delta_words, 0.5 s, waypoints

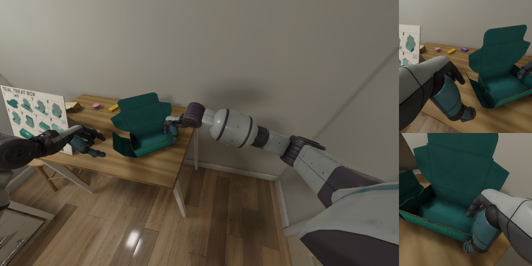R -168 537 494, -34 93 -15, -46 -3 89, 42, tips 2 17 151, 22 104 153, 8 55 94. L -425 451 361, 43 88 22, 41 2 -91, 46, tips 21 -12 153, 22 -103 154, 8 -54 93. Base. Head -24 46. Camera 586, 0 72 70, 100 0 0

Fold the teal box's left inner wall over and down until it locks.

R left 1 down 13 near 2 tipnear 2 close 1t500500500i500500500m501500501 L right 4 down 53 away 4 ccw 3 tipright 2 open 1t500500500i500500500m500500500 B500500500
